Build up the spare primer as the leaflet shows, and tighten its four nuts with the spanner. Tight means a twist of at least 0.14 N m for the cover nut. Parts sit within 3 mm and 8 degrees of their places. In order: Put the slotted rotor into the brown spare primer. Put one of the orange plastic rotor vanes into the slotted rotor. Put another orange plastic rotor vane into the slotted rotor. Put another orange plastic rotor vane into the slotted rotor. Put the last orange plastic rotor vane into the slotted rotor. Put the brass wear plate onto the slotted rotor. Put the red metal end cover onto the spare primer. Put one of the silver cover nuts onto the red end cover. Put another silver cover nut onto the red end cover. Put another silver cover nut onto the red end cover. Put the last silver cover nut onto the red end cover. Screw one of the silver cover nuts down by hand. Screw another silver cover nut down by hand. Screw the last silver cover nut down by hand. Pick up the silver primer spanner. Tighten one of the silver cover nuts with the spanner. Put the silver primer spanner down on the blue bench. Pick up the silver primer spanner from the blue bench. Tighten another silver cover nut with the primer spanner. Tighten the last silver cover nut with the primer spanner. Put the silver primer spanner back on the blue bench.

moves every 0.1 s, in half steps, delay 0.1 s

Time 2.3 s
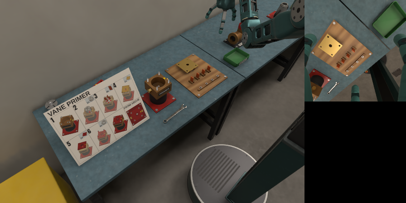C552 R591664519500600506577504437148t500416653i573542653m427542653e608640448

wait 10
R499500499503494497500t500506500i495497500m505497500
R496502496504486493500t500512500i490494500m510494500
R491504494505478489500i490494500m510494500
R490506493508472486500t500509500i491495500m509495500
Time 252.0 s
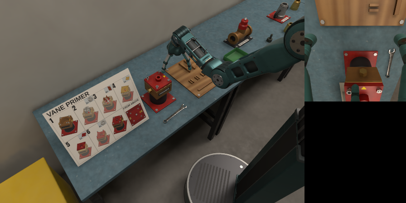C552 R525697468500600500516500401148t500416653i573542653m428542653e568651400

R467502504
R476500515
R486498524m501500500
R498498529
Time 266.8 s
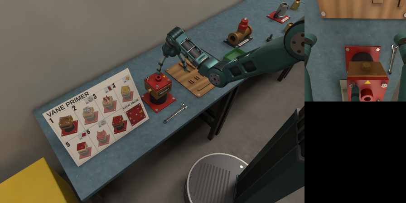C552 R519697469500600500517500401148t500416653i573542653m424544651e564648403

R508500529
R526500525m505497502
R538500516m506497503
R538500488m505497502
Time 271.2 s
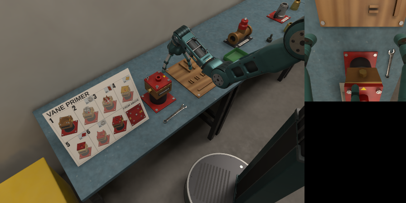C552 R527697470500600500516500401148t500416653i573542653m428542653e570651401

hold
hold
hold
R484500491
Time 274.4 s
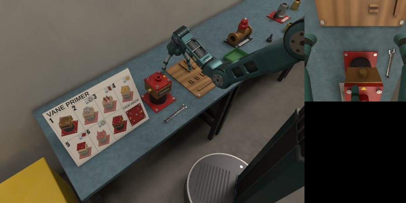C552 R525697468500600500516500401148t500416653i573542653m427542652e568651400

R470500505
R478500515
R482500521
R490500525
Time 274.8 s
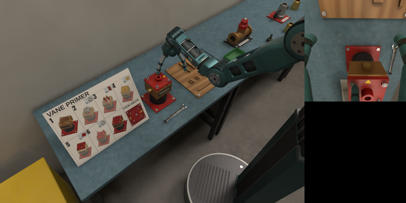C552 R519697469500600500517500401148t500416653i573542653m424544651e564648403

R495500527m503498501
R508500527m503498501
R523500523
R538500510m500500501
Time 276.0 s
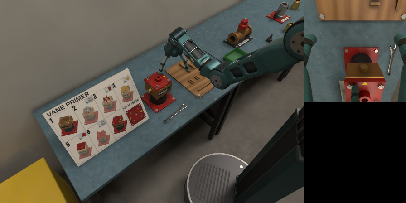C552 R521697467500600500516500401148t500416653i573542653m427542653e566649401

R482500521
R488500526
R495500527m503498501
R510500528
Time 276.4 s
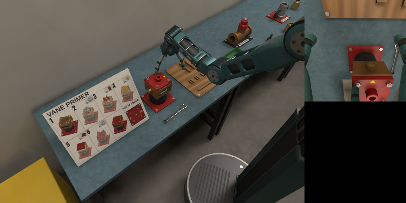C552 R518697472500600500516500401148t500416653i573542653m426543652e563646405

R524500525
R538500510m499500500
R543500489
R532500471
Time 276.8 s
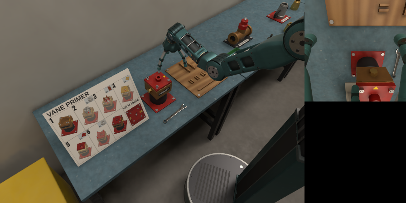C552 R524697475500600500516500401148t500416653i573542653m427542652e567648405

R517500466
R506500475
hold
hold
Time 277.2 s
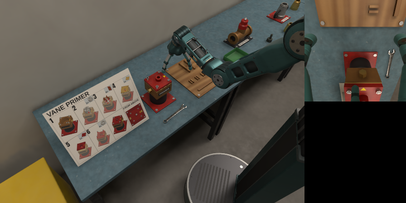C552 R527697470500600500516500401148t500416653i573542653m426542652e570651401

hold
hold
R500494500
R500486500
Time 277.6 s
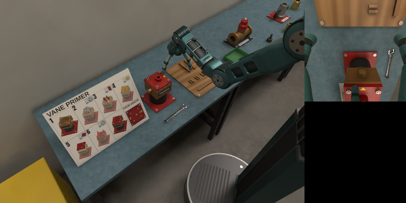C552 R527697470500600500516500401148t500416653i573542653m426542652e570651401

R497470499500496500500
R490460497500490500500
R462464490500478500500
R432478482500468500500
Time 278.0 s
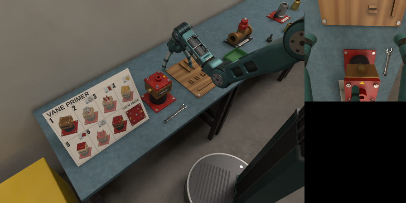C552 R525690469500600500521500402148t500416653i573542653m427542652e568650402

R417498477500464500500
R418512479500466500500
R441520483500476500500
R466518489501486502500
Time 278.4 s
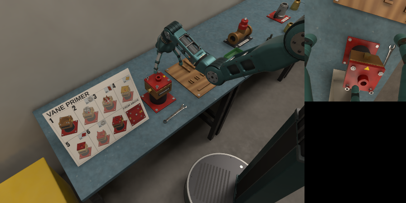C552 R508691465501600500545500411148t500416653i573542653m426542652e561646403

R486510497501492502500
hold
hold
hold
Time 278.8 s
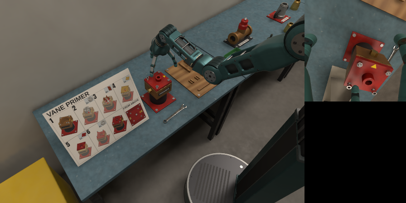C552 R506692464500600500549500413148t500416653i573542653m426542652e560646402

R502512499
R502520499
R503522501
R499516498
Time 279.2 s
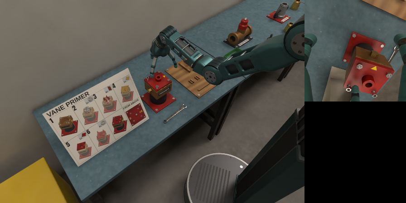C552 R506695464500600500549500413148t500416653i573542653m426542652e561646402

R489510487
R478504476
R471500479
R471498490
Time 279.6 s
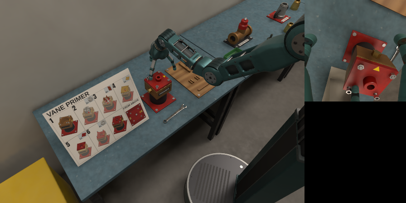C552 R503697461500600500549500413148t500416653i573542653m427542652e559646401

R472498504
R474498516
R486500526m502499501
R498500530500502500500m504498502
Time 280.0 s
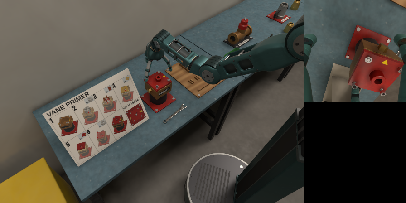C552 R497697463500600500550500413148t500416653i573542653m423544651e555642403

R516500532m506497502
R531500527
R543500501m506496502
R540500475m501500501
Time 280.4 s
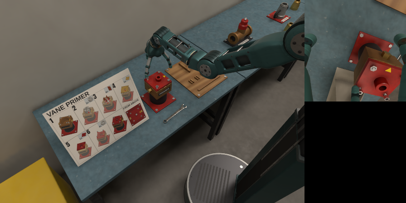C552 R501697468500600500549500413148t500416653i573542653m428542653e558643405

R515502465m499501500
R486500467
R471500479
R469502492
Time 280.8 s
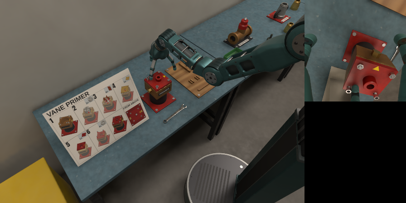C552 R503697461500600500549500413148t500416653i573542653m428542653e559646401

R472500506
R476498517
R486498526
R497500531
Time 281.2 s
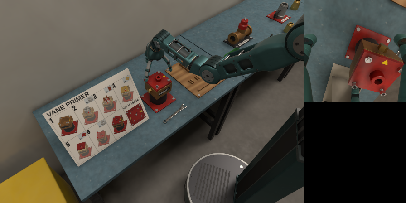C552 R498697462500600500550500413148t500416653i573542653m423544651e555642403

R515500535m505497503
R532500529m506496503
R544500503m506496503
R542500476m504498501
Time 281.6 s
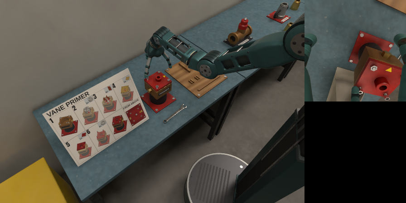C552 R501697468500600500549500413148t500416653i573542653m427542653e558643405

R517500464m501500500
R488500466
R469500479m498501499
R468502493
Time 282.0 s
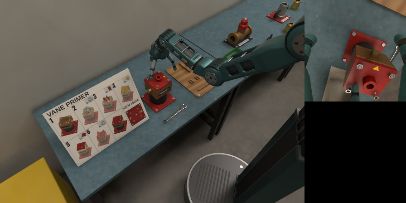C552 R503697461500600500549500413148t500416653i573542653m429541653e559646401

R472500506
R474498516m499501500
R486500526
R497500533
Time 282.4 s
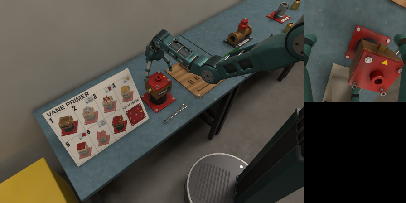C552 R498697462500600500550500413148t500416653i573542653m423544651e555642403

R514500533m505497503
R531500527m506496503
R544500503m508496503
R544500475
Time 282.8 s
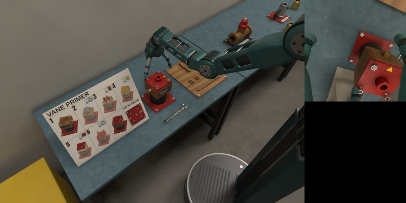C552 R501697468500600500548500413148t500416653i573542653m426543652e558643405

R517498464m501499500
R488500466
R469502479m498501499
R468504493
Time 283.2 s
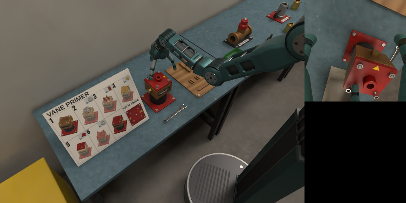C552 R503697461500600500549500413148t500416653i573542653m429541653e559646401

R472500506m498501500
R476498515m499501500
R486498526
R497500531m504498502
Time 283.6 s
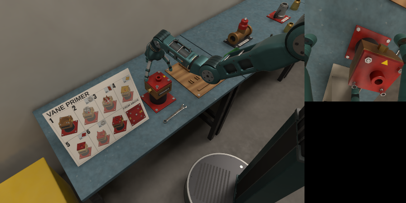C552 R498697462500600500550500413148t500416653i573542653m423544651e555642403

R514500533m506497503
R531500527m506496503
R544500505m508495503
R545500477
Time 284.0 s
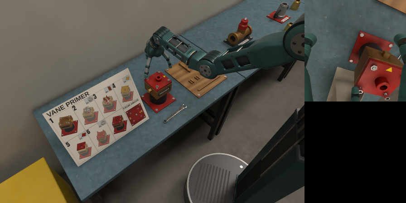C552 R501697468500600500548500413148t500416653i573542653m425543652e558643405

R518500463m501499500
R487500464
R468500478m497501499
R468502493
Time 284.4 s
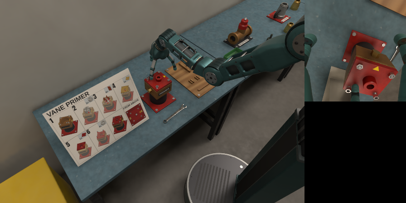C552 R502697460500600500549500413148t500416653i573542653m429541653e559646401

R472500506
R478498516
R488498526
R498500530
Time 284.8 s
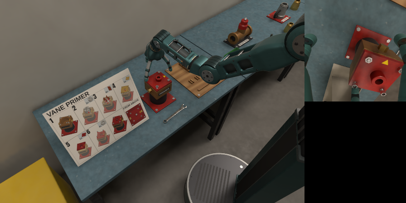C552 R498697462500600500550500413148t500416653i573542653m424544651e555642403

R514500533m505497503
R530500529m507496504
R544502505m508496504
R545502477m505497502
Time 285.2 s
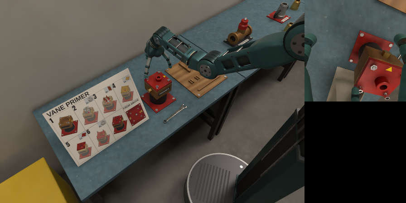C552 R501697468500600500549500413148t500416653i573542653m426543652e558643405

R528500477m501500500
R509500490
hold
Rm499501499
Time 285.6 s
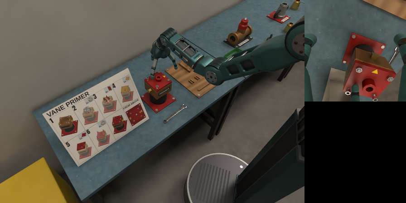C552 R506697464500600500549500413148t500416653i573542653m428541653e561646402

hold
hold
R490498484m499501500
R476500475
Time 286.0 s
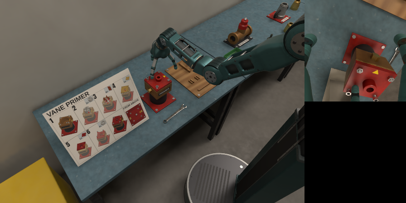C552 R505697463500600500549500413148t500416653i573542653m427542652e561646402

R469500479
R469500490m501500500
R474500503
R476498515
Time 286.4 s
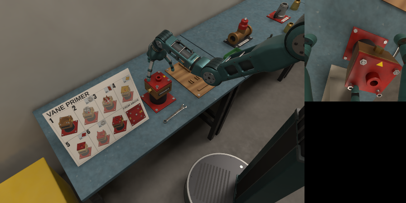C552 R500697460500600500550500413148t500416653i573542653m426543652e557644401

R486500526
R498500530m504498502
R516500532m505497502
R531500527m506497503
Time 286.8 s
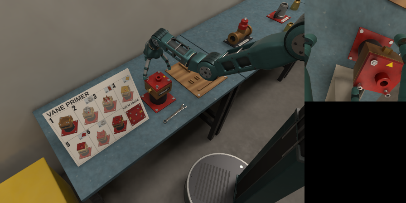C552 R497697465500600500549500413148t500416653i573542653m423544651e555641405

R544500503m507496503
R540500475m501499501
R515500465m499501500
R486500467m498501499
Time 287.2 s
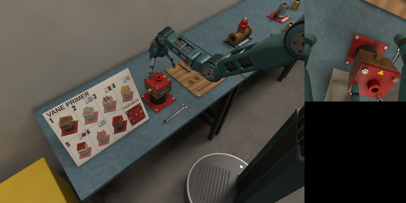C552 R505697464500600500549500413148t500416653i573542653m429541653e560646402

R471500479
R469502490
R472500504m498501499
R474498516
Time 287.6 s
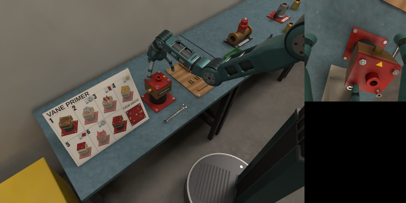C552 R501697460500600500550499413148t500416653i573542653m427542652e557645401

R484500527
R497500533
R514500533m504497503
R532500529m505497503
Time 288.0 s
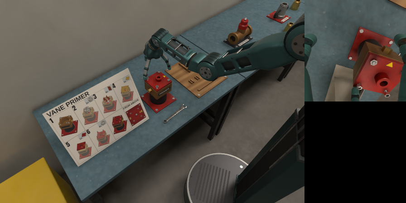C552 R497697465500600500549500413148t500416653i573542653m423545650e555641405

R544500505m507496504
R544500475
R518500463m502499501
R488500466
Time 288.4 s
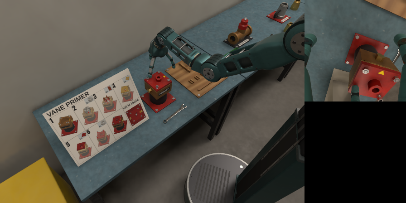C552 R505697464500600500549500413148t500416653i573542653m428542654e560646402

R469500479m500500499
R468502493m499501499
R472500506
R472498517m498501499
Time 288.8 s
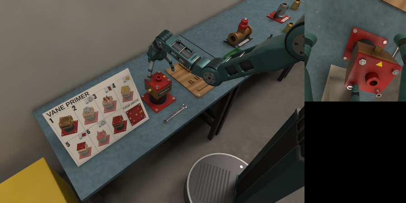C552 R501697460501600499550499413148t500416653i573542653m428542653e557645401

R482500526
R495500532
R515500535m505497502
R532500529m506497503
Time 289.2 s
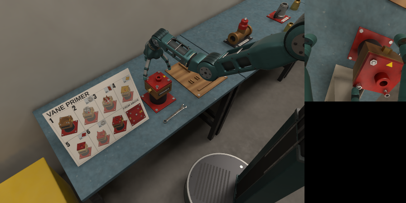C552 R497697465500600500549500413148t500416653i573542653m423545650e555641405

R544500503m507496503
R544500475
R517498464m501499501
R488500466
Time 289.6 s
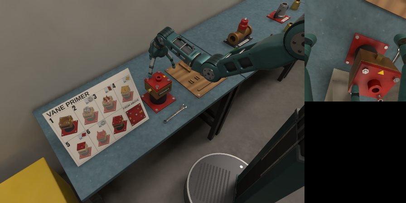C552 R505697464500600500549500413148t500416653i573542653m429541653e560646402

R471500479m498501500
R468502493m499501499
R472500506
R478498516
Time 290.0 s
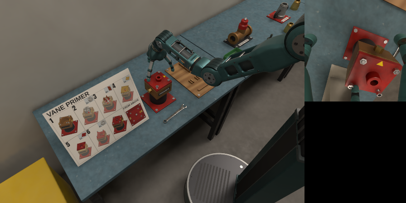C552 R500697460500600500549500413148t500416653i573542653m425543652e557644401

R488500526
R498500530m504498502
R514500531m505497503
R529500528m507496503
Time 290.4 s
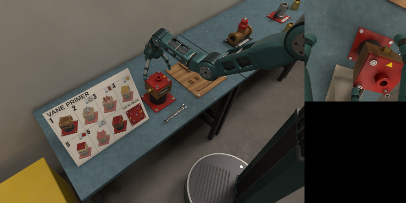C552 R498697465500600500549500413148t500416653i573542653m422545650e555641405

R542502504m507496503
R540500475m502499501
R516500462m499501500
R487500464m498501499
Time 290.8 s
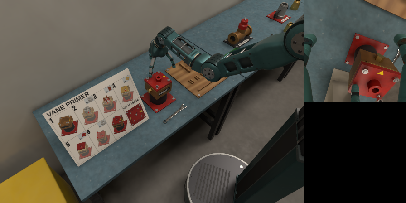C552 R505697464500600500549500413148t500416653i573542653m429541653e560646402

R471500479
R469502492
R472500506
R474498516
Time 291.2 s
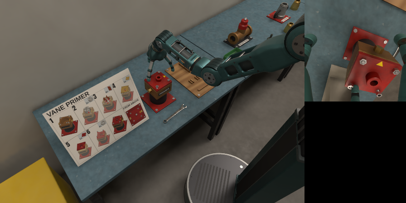C552 R500697460501600500550499413148t500416653i573542653m426543652e557644401

R486500524
R498500530
R514500533m505497503
R530500529
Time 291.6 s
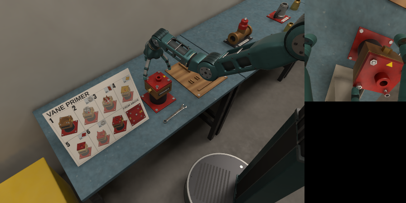C552 R498697465500600500549500413148t500416653i573542653m423544650e555641405

R544502505m507496504
R542500476m502499501
R516500462
R485500465m499501499
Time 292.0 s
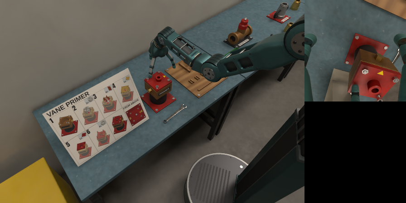C552 R506697464500600500549500413148t500416653i573542653m428541654e561646402

R469500479
R469502492
R472500506
R476498517
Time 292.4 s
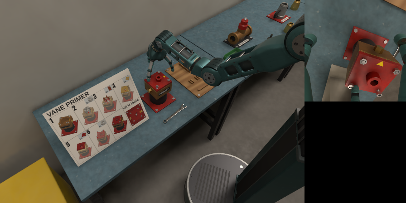C552 R499697460500600500550500413148t500416653i573542653m425543652e557644401

R486498526
R498500530
R516500532m505497502
R531502527m506497503
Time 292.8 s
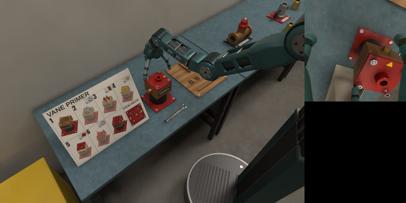C552 R498697465500600500549500413148t500416653i573542653m423544651e555641405

R542502504
R545500477m506496503
R530498476m501499501
hold
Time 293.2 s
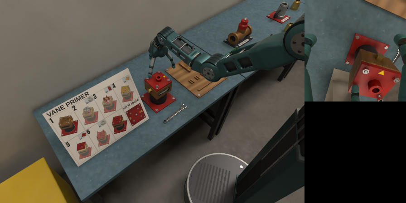C552 R506697465500600500549500413148t500416653i573542653m429541653e561646402

Rm499501499
Rm499501499
hold
hold
